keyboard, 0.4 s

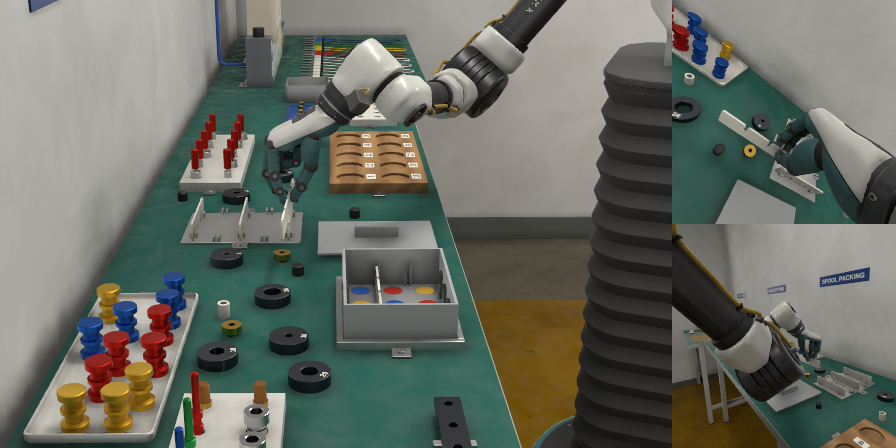R -73 453 1354, -9 100 0, -100 -9 -1, 0, tips 15 39 124, 24 54 125, 6 53 125, -9 40 58, -21 40 53. Base. Camera 551, 0 35 94, 100 0 0

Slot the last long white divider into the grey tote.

> d63 r8 s69 ring 0 1 -1 little -1 2 -2
